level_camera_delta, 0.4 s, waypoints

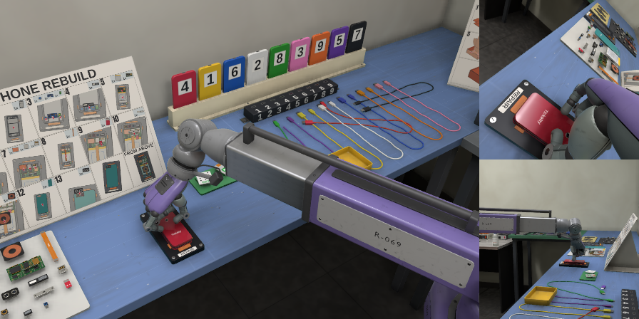R -128 827 770, 10 99 6, -82 12 -56, 7, tips 17 30 103, 17 71 105, 7 33 74, -8 29 67, -17 31 60. Base. Camera 851, 2 63 78, 100 -3 0

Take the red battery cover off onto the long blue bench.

R501492501500500500508t500494501i500500501m499503511r499502509l500501507 B500500500
